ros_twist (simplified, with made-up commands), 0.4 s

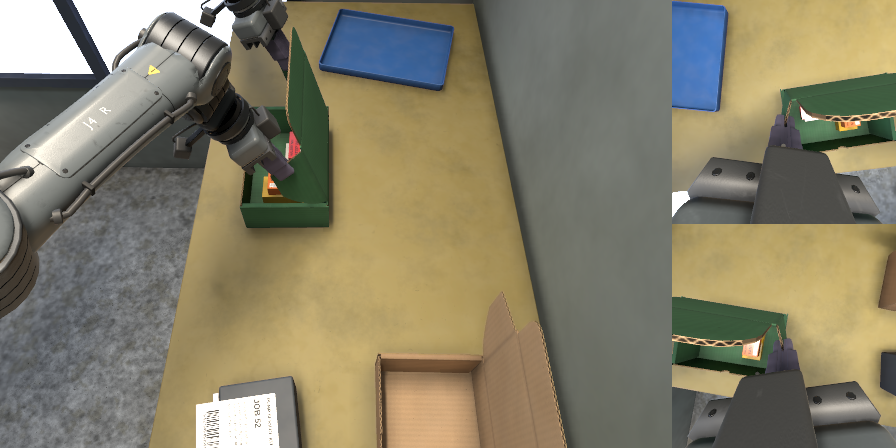R 495 -134 191, 44 8 -89, 35 -93 9, 2. L 487 118 190, 44 -5 -90, -29 -95 -9, 2. Base. Camera 591 -598 800, -1 51 -86, 100 2 0

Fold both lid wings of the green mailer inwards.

right_twist: {linear: {x: -0.033, y: 0.025, z: -0.020}, angular: {x: 0.22, y: -0.23, z: -0.64}}
right_gripper: {position: 0.000}
left_twist: {linear: {x: -0.029, y: -0.028, z: -0.021}, angular: {x: -0.19, y: -0.23, z: 0.64}}
left_gripper: {position: 0.000}
cmd_vel: {linear: {x: 0.000, y: 0.000}, angular: {z: 0.000}}
